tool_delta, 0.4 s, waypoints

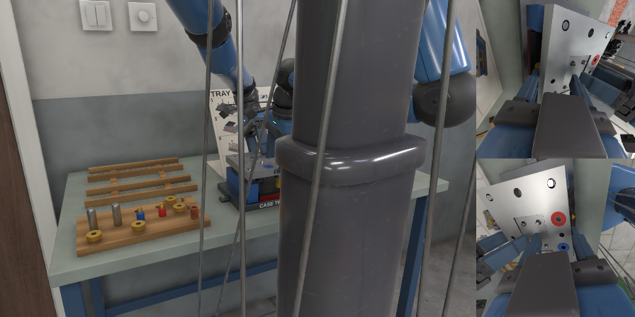R 101 271 810, -9 98 17, 38 20 -90, 61. L 62 284 900, 21 83 -52, 33 -56 -76, 61. Base. Camera 384, 0 31 95, 100 1 0

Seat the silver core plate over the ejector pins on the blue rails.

R500497513503500500499 L500496515498500500498 B500500500
